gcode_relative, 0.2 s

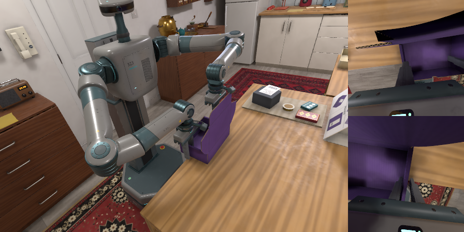R 502 -119 815, 0 0 -100, 1 -100 0, 25. L 525 101 888, 0 0 -100, 1 -100 0, 0. Base. Camera 897 -594 1488, -56 59 -58, 78 61 -13

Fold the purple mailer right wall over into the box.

T1 G91 G1 X3.7 Y-1.4 Z14.7 A0.0 B0.0 C0.0 S28.6
T2 G91 G1 X-0.1 Y0.5 Z-5.6 A0.0 B0.0 C0.0 S30.0
